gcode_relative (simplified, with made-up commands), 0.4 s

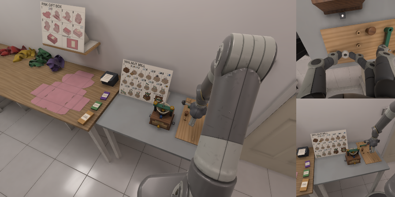R 510 -173 119, 3 -3 -100, 81 -59 4, 18, tips 0 -23 175, 30 103 173, 0 19 178, -30 101 174. Base. Camera 19 152 900, 67 -4 -74, -6 -100 0

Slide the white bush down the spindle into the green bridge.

G91 G1 X34.2 Y66.3 Z53.8 A-0.3 B-0.4 C3.5 S3.4
M100 (index) 0.0 4.1 -2.8
M100 (ring) 0.0 -2.2 -0.3
